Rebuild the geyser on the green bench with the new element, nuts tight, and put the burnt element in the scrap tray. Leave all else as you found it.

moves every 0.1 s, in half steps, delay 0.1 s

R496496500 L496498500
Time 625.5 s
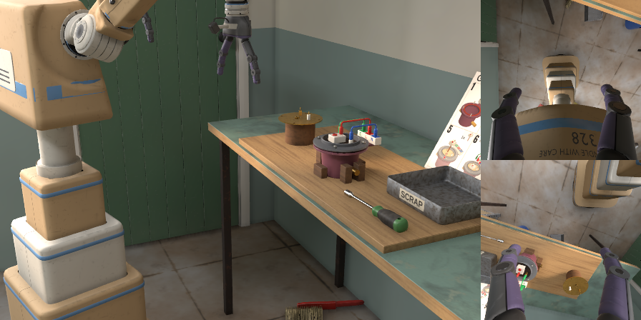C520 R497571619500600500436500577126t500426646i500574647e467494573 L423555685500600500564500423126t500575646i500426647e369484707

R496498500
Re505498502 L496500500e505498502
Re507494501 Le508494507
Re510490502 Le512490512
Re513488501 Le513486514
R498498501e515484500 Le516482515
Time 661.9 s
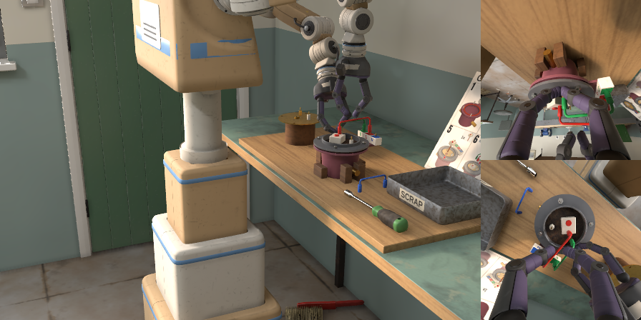C520 R570598620498600501421498561009t500484645i500510645e574505571 L563614633508582443599499512000t500506644i500496645e518532704

R490498498500540500500t500499502i500507503e499502503 L494512496
R490500498499538498500t500497502e498500505
R492498497499538498500i500505501e498494505
R492498497499538498500
R492498497497538499500
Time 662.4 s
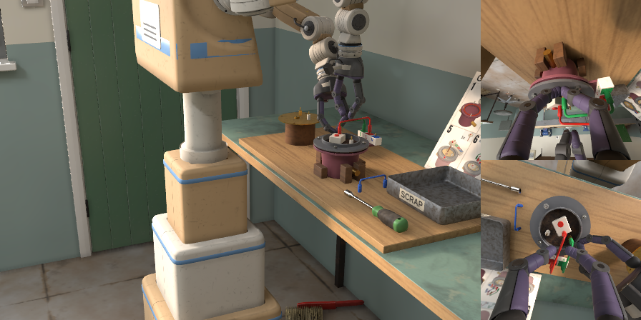C520 R568598620500600501447499585014t500484646i500515647e574505571 L563614633508582444599499512000t500506644i500496645e518532704

R490500498498538501500 L495512498
R492498497500534500500e496494506
R494498496499522498500
hold
hold
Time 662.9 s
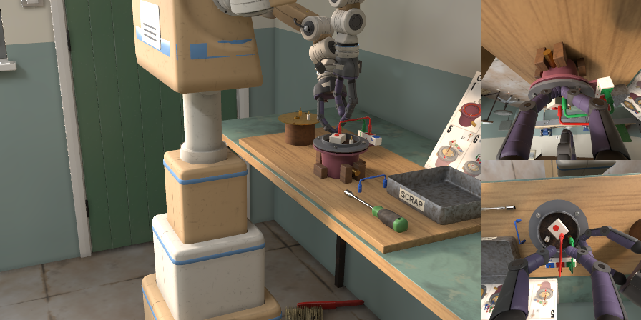C520 R566598620500600499471501596014t500484646i500515646e573504573 L563614633508582443599499512000t500506644i500496645e518532704

hold
R499508498
R499518498503500501500
R500522500
R500520500
R497512499500498500500
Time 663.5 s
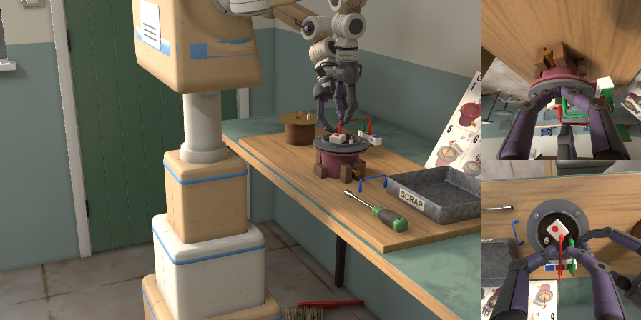C520 R567601620500600500471500596014t500484646i500515646e573506573 L563614633508582443599499512000t500506644i500496645e518532704

hold
hold
Rt500505500i500495500
hold
Rt500505500
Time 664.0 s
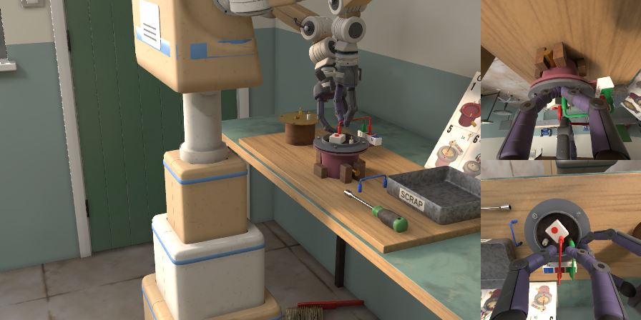C520 R567603620500600500470500595010t500487646i500513647e573508573 L563614633508582443599499512000t500506644i500496645e518532704

Rt500505500i500495500
Rt500505500i500495500
Rt500505500i500495500
Rt500503498i500495497
Rt500509495i500486493
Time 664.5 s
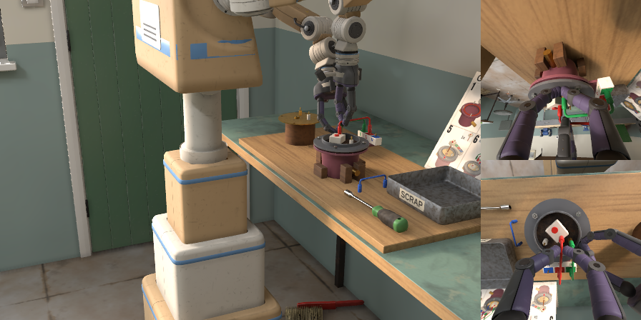C520 R567603620500600500470500595001t500492647i500510648e573507573 L563614633508582443599499512000t500506644i500496645e518532704

Rt500514492i500479488
Ri500479488
Rt500514493i500478489
Ri500479489
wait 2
R499498498498496501500
R500498496498492501500
